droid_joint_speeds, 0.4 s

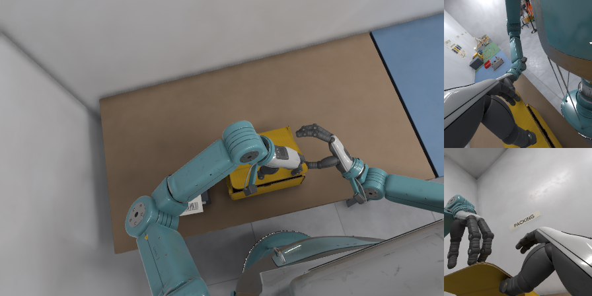R joints 15 43 -64 102 52 39 34, 377 -52 250, 30 95 -10, 76 -17 63, 70, tips 15 4 124, 21 89 125, 4 89 125. L joints 52 24 -55 118 73 -91 -11, 320 30 284, -6 14 -99, 1 99 14, 69, tips 15 -5 124, 21 -89 126, 4 -89 125. Torso joints 486. Base. Camera 131 133 1096, 34 2 -94, -22 -97 -10

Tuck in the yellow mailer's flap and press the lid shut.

[-0.03, -0.02, -0.03, -0.06, -0.05, 0.07, 0.02, 0.38, 0.000, 0.000, 0.000, 0.000, 0.000, 0.000, 0.000, 0.000, 0.000, -0.29, 0.13, -0.22, 0.30, -0.49, 0.20, 0.06, 0.27, 0.000, 0.000, 0.000, 0.003, -0.002, 0.000, 0.000, 0.000, 0.000, 0.000, 0.000, 0.000, 0.000]
